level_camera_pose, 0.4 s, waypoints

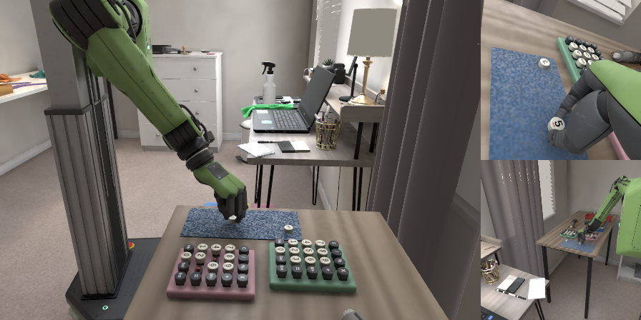R -15 406 668, 11 99 3, 80 -6 -60, 6, tips 15 31 124, 16 61 125, 7 44 69, -10 40 60. Base. Camera 434, 0 37 93, 100 -1 0
R496601417511599503580494440006t500500500i500500500m500500500r500500500 B500500500

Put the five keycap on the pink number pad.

R505599412511599501593491465000t501510497i501491497m500500496r500501496
